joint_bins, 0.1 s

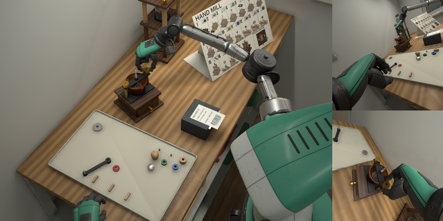R joints 114 74 -84 75 98 -71 -15, 587 -475 1021, 2 0 -100, 96 28 2, 10, tips 15 30 124, 15 66 125, 7 45 63, -10 43 56, -22 42 51. L joints 66 47 -43 94 114 -57 -35, 564 85 968, 1 -55 -83, -41 76 -51, 16, tips 15 -32 124, 21 -62 125, 4 -62 125, -13 -63 122, -28 -65 109. Torso joints 178. Base. Camera 256 473 2004, 16 -61 -78, -97 -25 -1

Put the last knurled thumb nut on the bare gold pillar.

127 128 128 128 128 129 127 0 128 128 128 128 128 128 128 128 128 128 128 128 128 128 128 128 128 128 128 128 128 128 42 128 128 128 128 128 128 128 128 128 128 128 128 128 128 128 128 128 128 128
